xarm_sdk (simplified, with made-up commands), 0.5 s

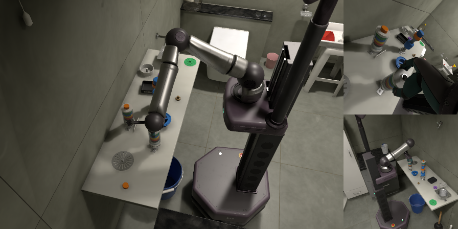R 471 158 949, 1 0 -100, 12 -99 0, 50, tips 15 13 124, 24 78 126, 6 79 125, -10 43 56, -22 42 51. Base. Camera 284 961 2070, 8 -63 -77, -99 -12 0
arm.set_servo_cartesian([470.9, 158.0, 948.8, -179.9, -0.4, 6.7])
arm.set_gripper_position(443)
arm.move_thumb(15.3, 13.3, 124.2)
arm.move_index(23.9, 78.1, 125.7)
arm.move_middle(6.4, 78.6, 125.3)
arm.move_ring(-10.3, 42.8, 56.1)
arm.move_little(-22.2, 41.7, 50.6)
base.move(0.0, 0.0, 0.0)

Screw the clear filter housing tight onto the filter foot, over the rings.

arm.set_servo_cartesian([468.9, 159.0, 947.6, -179.9, 0.1, -58.9])
arm.set_gripper_position(311)
arm.move_thumb(16.7, 34.2, 121.3)
arm.move_index(22.8, 68.6, 124.6)
arm.move_middle(6.1, 68.8, 123.2)
arm.move_ring(-10.6, 42.3, 55.8)
arm.move_little(-21.9, 41.7, 50.4)
base.move(-0.1, 0.1, 0.0)
